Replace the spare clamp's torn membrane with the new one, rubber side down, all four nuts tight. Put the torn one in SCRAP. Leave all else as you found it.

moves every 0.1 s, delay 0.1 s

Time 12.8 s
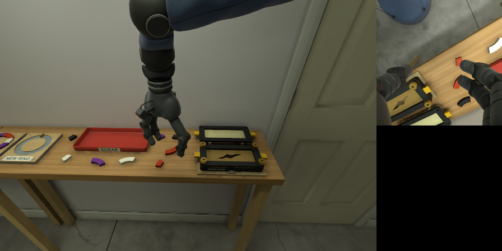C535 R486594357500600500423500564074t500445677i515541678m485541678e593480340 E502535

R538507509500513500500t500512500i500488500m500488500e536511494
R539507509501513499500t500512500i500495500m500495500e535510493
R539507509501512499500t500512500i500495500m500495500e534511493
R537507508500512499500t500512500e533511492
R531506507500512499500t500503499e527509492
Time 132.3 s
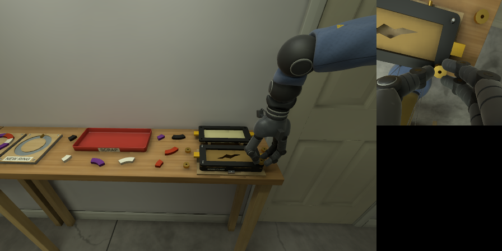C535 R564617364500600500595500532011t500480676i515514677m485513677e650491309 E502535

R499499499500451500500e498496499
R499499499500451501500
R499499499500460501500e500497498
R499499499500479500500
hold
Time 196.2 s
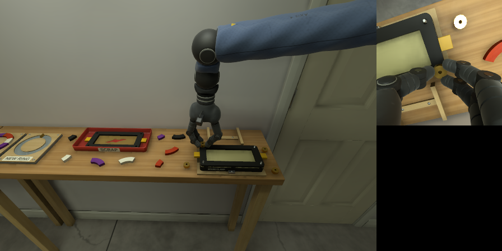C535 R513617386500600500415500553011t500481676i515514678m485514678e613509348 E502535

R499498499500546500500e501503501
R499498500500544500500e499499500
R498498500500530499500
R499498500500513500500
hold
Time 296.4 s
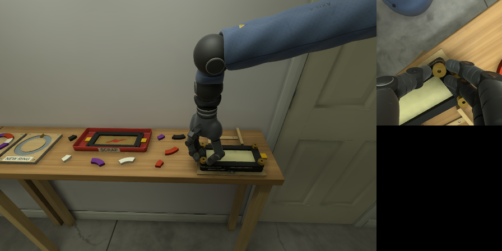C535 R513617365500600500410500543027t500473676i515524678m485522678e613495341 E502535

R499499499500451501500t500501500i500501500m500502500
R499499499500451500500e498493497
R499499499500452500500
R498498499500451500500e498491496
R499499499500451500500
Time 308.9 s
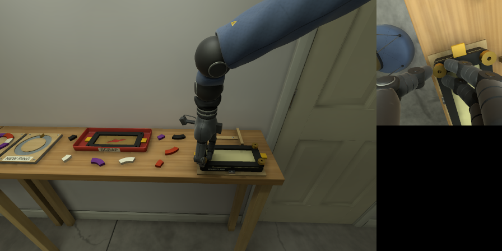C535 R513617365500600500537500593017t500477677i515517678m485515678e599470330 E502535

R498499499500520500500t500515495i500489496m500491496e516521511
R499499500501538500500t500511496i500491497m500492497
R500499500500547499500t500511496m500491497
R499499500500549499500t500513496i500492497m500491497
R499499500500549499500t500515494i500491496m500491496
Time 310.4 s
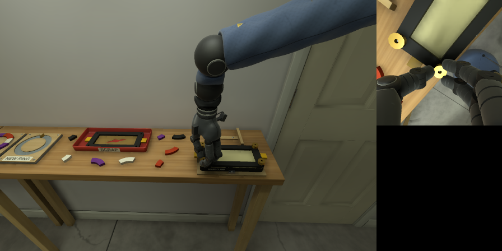C535 R512617365500600500538500407011t500480676i515514677m485514677e611490339 E502535

R500499499500549499500
R500499499500547499500e502504502
R500499498500546499500e501500500
R500498498500546499500
R500499498500547499500e504507502
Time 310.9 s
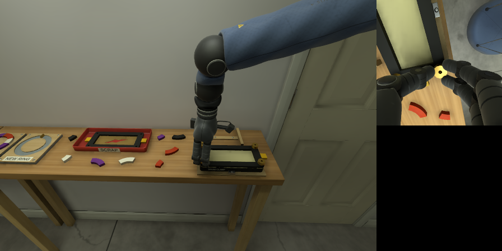C535 R513617365500600500445500417011t500481676i515514677m485515677e612492339 E502535

R500499498500548500500
R499498498500549500500e504509503
R499499498500549499500
R499499499500548499500e503509504
R499499499500549500500
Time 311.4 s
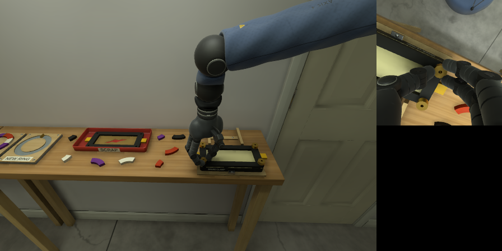C535 R513618365500600500400500491011t500481676i515515677m485515677e613496341 E502535

R499498499500549500500e505508502
R499498499500549500500
R498499499500549500500
R499499500500549500500e504510503
R499498500500547499500
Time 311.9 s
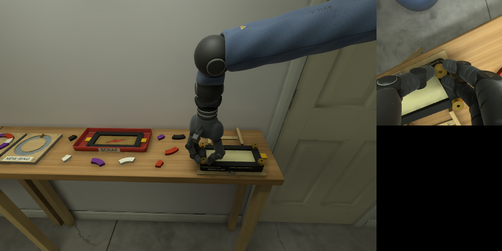C535 R512618365500600500426500567011t500481676i515515677m485514677e615500343 E502535

R499498500500531499500
R499499500500512500500
hold
hold
R499498500t500508497i500495498m500494498e499494497
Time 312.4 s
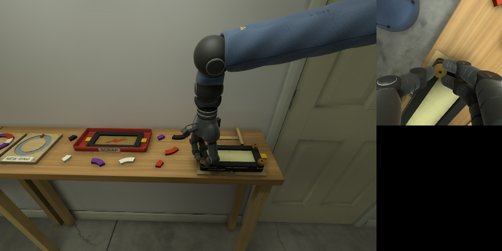C535 R512618365500600500455500589011t500481676i515514677m485514677e615502343 E502535

R499497500t500501500i500499500m500499500e498488495
Rt500499500i500501500m500501500e498488495
R499497500500496500500t500498500i500503500m500503500e498489495
R499498499500479500500t500497500i500504500m500504500e498490495
R499499499500461500500t500496499i500507500m500507500
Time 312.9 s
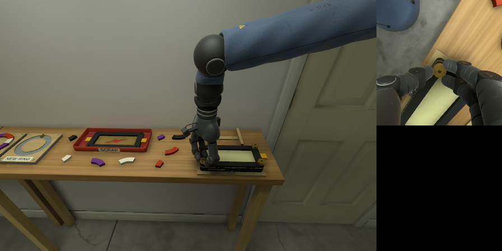C535 R512617365500600500450500587016t500478676i515516677m485516677e613495341 E502535

R499499499500452500500t500495500i500507501m500507501e499493497
R499499499500451501500t500498500
R499498499500452501500e499492496
R499498499500454500500m500502500
R499499499501454500500i500501500
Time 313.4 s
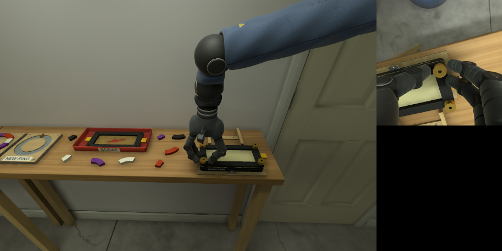C535 R512617365500600500402500518027t500474676i515524678m485523678e611490339 E502535

R499500499501454500500e503504501
R499499500500453500500
R499499500500451500500e499496498
R499498499500451500500
R498498498500451500500e497492497
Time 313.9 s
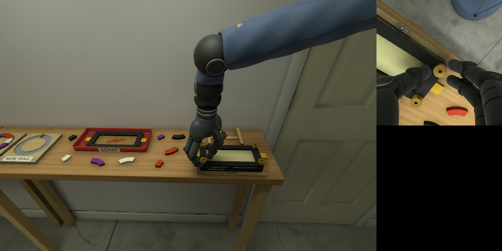C535 R512617365500600500424500436027t500474676i515524678m485524678e610489338 E502535

R498499499500451501500
R499499499500451501500e497492496
R499499499500452500500
R499498499500452500500
R498498499500451501500e497492496
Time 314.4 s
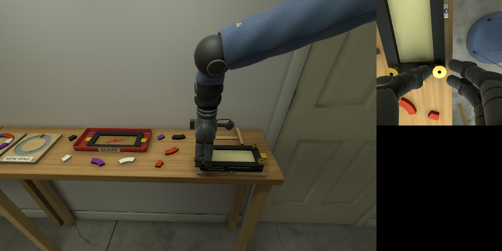C535 R512617365500600500503500400027t500474676i515524678m485524678e608484337 E502535

R499499499500451501500
R499499499501451500500
R499499499501451500500e495492496
R499498499500451500500
R499498498500452501500e496491495
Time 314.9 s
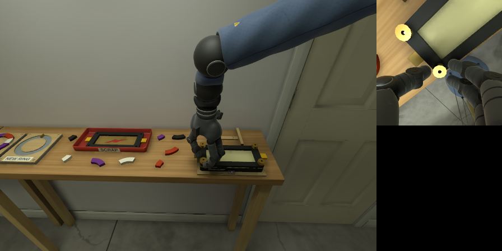C535 R512617365500600500581500442027t500474676i515524678m485524678e604479334 E502535

R499499499500452501500
R500499499500451500500
R499499499500451500500e494492496
R499499499500451501500
R499498499500451501500e495491495
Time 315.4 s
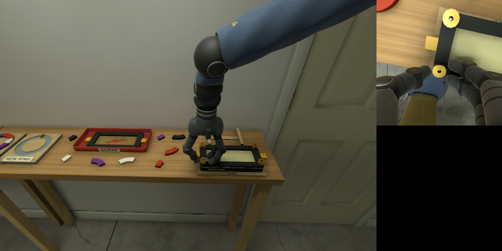C535 R512617365500600500593500537027t500474676i515524678m485524678e601474332 E502535

R499498499500452500500
R499499498500452500500e493491495
R499499499500453501500
R499498499500469501500
R499499499500488500500
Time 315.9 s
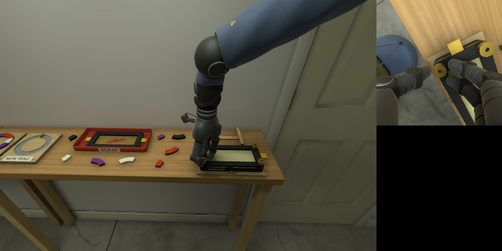C535 R512617365500600500541500591027t500474676i515524678m485524678e598469329 E502535

hold
R499499499
Rt500502500i500497500m500497500
R499499499t500504500i500495500m500495500
R499500499501500500500
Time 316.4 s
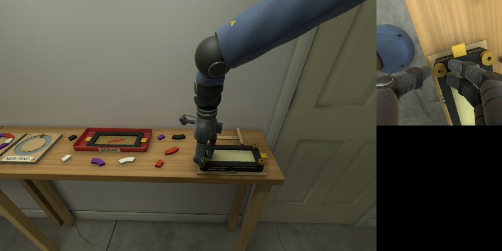C535 R512617365500600500537500593024t500476676i515522678m485522678e598469329 E502535

Rt500504500i500495500m500495500
R499500499t500504500i500495500m500495500
Rt500499500i500495500m500495500
Ri500495500m500495500
Ri500500499m500495500
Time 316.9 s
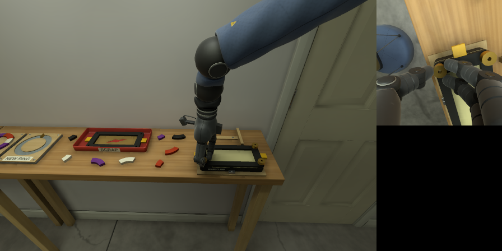C535 R512617365500600500537500593016t500478676i515516678m485516678e598469329 E502535

Rt500504499i500498499m500499499
Rt500511497i500494498m500495498
R499499499500503500500t500513496i500491497m500493497
R499499499500519500500e503504503
R499499500500538500500m500492497
R499499500500548499500t500511496i500491497m500491497
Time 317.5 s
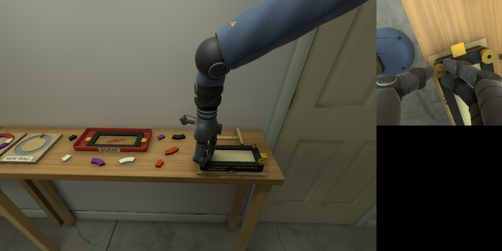C535 R512618365500600500554500584012t500480676i515515678m485515678e599471330 E502535

R499499500500550499500t500513495i500490496m500490496e508511506
R499498500500550500500t500515494i500489496m500489496
R499499499500550500500t500516494e508511505
R499499500500550499500i500489496m500489495
R499498500500550499500
